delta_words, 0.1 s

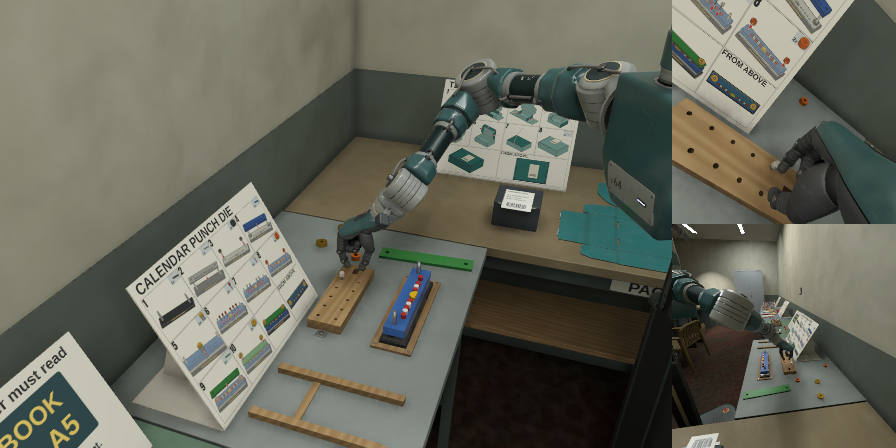R 39 760 1168, 0 100 -1, -93 1 36, 9, tips 15 30 124, 16 64 126, 7 44 70, -10 41 64, -22 40 57. Base. Camera 1632, 0 49 87, 100 0 0

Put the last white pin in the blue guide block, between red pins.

R left 26 down 16 away 12 tipaway 0 open 1t500500500i500500500m500500501r500500502l500500501
